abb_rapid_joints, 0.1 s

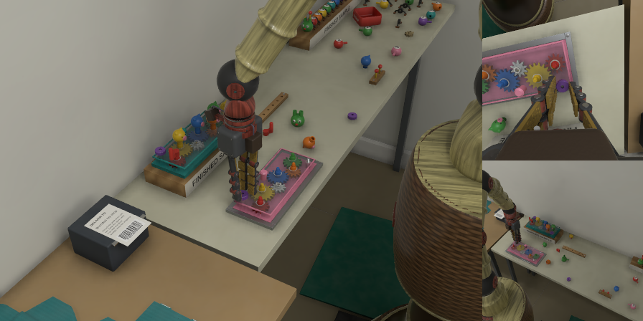R joints -11 14 36 98 2 31 -147, 546 120 56, -1 -1 -100, 41 91 -1, 24. Torso joints 208. Base. Camera 247 1080 931, 23 -75 -62, -96 -28 -2
MoveAbsJ [-10.7,14.1,35.8,98.0,1.8,31.3,-146.8], vmax, fine, tool0;
g_MoveTo 23.9;
Set_torso [207.7];
Set_base [0.0,0.0,0.0];

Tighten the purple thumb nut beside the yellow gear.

MoveAbsJ [-10.7,14.1,35.9,98.0,1.8,31.2,-128.0], vmax, fine, tool0;
g_MoveTo 16.2;
